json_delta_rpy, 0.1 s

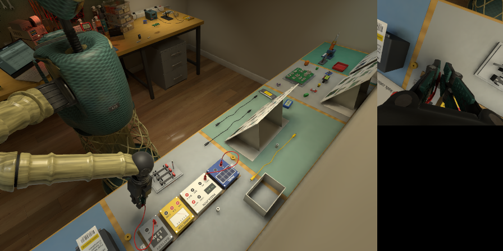R 618 -196 95, -4 -28 -96, -5 96 -28, 11. Base. Camera 1012 -269 893, -49 48 -73, 73 68 -3

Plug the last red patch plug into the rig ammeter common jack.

{"arm": {"position": {"x": 11.7, "y": 7.3, "z": 5.6}, "rotation": {"roll": 1.8, "pitch": -3.9, "yaw": -0.8}, "grip": 0.00}}
